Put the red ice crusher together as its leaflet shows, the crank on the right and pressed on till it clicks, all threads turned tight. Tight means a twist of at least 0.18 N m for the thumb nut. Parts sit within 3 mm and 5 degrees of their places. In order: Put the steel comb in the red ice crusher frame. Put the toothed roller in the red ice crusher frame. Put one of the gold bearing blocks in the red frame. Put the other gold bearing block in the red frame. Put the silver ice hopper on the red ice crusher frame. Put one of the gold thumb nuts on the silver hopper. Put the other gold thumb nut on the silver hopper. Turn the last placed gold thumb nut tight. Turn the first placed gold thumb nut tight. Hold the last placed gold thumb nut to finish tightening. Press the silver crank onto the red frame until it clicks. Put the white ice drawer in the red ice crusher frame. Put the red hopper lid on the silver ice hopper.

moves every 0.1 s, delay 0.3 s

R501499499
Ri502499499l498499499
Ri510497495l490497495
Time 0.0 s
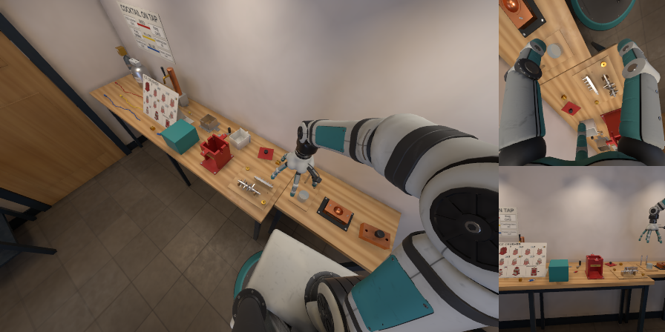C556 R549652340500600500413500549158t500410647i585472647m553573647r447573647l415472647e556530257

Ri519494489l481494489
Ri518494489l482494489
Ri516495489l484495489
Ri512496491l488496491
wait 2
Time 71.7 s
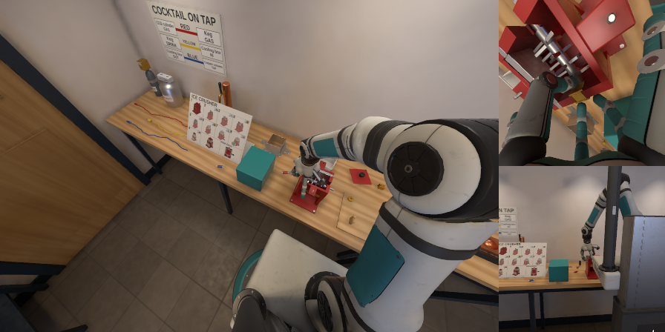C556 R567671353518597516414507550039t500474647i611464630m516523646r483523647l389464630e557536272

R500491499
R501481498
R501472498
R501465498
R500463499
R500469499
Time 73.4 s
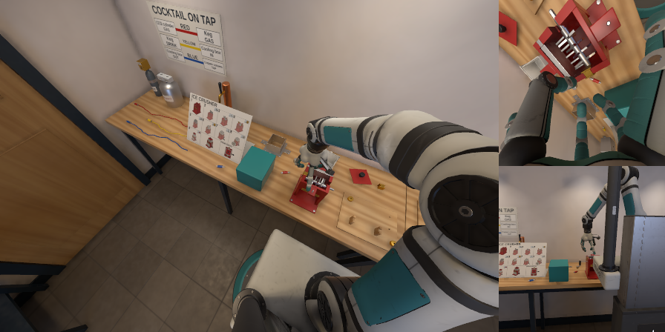C556 R568651353518597516414507550049t500468648i611464629m519527648r480527648l388464629e557531259

Rt500482495m514520495r486519494
Rt500491497
Rt500494498
Rm501502499
R501499499t500506500m500499499r501499500
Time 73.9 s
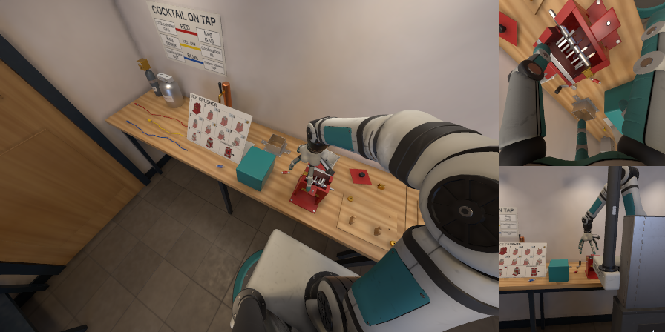C556 R568651353518597516414507550158t500412648i613463629m552571648r448571647l388464629e557531259

R505499499500502500500t500511500m497496499r503496500
R510499499500504501500t500512500m496494500r505493500
R519499499501506502500t500510500m495493500r506492500
R526499498501508502500t500507500m494492500r506492500
R533499498501510503500t500505500m494491500r506492500
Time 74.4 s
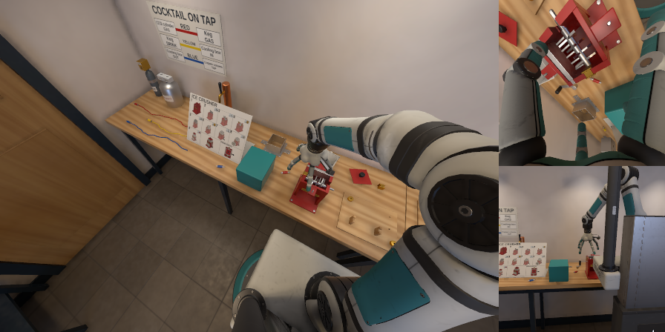C556 R570651353518597516415507552149t500420647i613463629m549568647r451568647l388464629e558531260

R537499499501512503500t500504500m494491500r506491500
R540499499501513503500t500505500m494491500r506491500
R540499499500513503500t500506500m493491500r506491500
R540499499500513503500t500507500m493491500r507491500
R540499498501513503500t500507500m493491500r507491500
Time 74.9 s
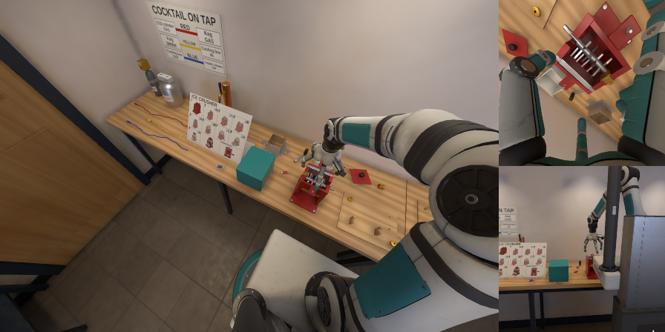C556 R587651353515598514427502568122t500429647i613463629m540555647r460555647l388464629e562532261

R539499498501513503500t500507500m493491500r507491500
R539499499500513503500t500508500m493491500r507491500
R539499499500513503500t500508500m493491500r507491500
R540499499500513502500t500508500m493491500r507490500
R540499498500513502500t500509500m493490500r507490500
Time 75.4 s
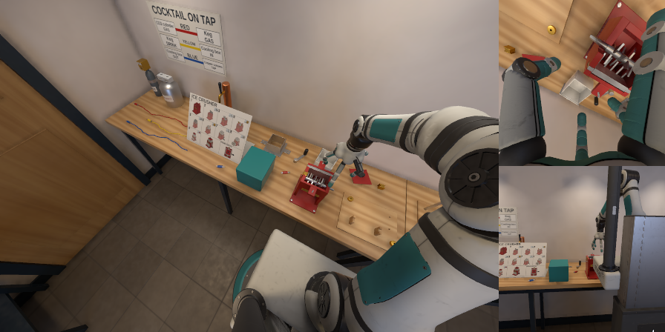C556 R606651353512599511443497582095t500439647i613463629m531543647r469543647l388464629e570534266

R540499498500513502500t500510499m493490499r507490499
R539501498500513502500t500511499m493490499r507491499
R538503499500513502500t500511500m493491500r507491500
R537507499500513502500t500511500m497496500r503496500
R535511499500513502500t500511500m497496500r503496500
